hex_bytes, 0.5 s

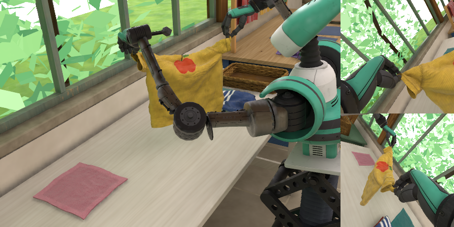R 214 430 1516, -31 95 -1, -95 -31 -3, 0, tips 15 46 121, 20 58 125, 4 55 124, -13 51 122, -27 54 109. L -164 427 1380, -16 86 49, 27 52 -81, 0, tips 16 -45 122, 19 -59 126, 3 -54 124, -13 -50 122, -27 -52 110. Base. Camera 880, -3 45 89, 100 7 0

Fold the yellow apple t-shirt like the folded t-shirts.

83D61C7D58E986562DFFF8008008008008008008008008008008008008008008009BC540A3383780E802FFF800800800800800800800800800800800800800800800800800800
